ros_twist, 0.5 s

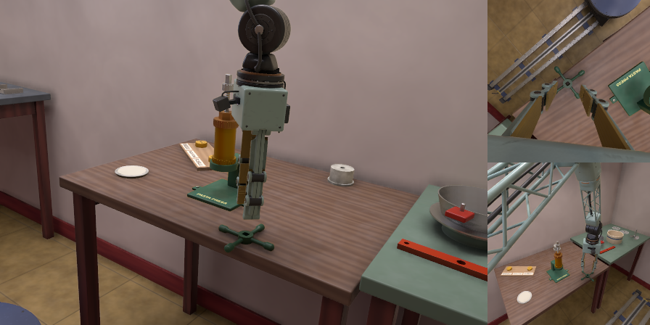R 255 -773 853, 0 2 -100, 77 64 2, 62. Camera -471 -1132 1198, 84 44 -31, 48 -87 7

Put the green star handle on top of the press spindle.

twist: {linear: {x: -0.005, y: -0.002, z: -0.071}, angular: {x: 0.00, y: 0.00, z: 0.00}}
gripper: {position: 0.062}
